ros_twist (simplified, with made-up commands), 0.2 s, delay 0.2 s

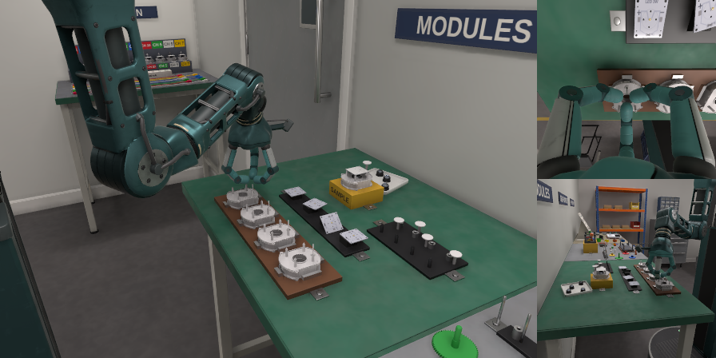R 380 147 54, 0 0 -100, -65 -76 0, 12, tips 0 -15 136, 12 7 136, -13 7 136. Base. Camera -45 -535 429, 52 75 -42, 82 -58 -2

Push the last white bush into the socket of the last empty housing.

twist: {linear: {x: 0.001, y: 0.000, z: -0.013}, angular: {x: 0.00, y: 0.00, z: 0.00}}
gripper: {position: 0.012}
thumb: {thumb_x: 0.000, thumb_y: 0.000, thumb_z: 0.000}
index: {index_x: 0.000, index_y: 0.000, index_z: 0.000}
middle: {middle_x: 0.000, middle_y: 0.000, middle_z: 0.000}
cmd_vel: {linear: {x: 0.000, y: 0.000}, angular: {z: 0.00}}
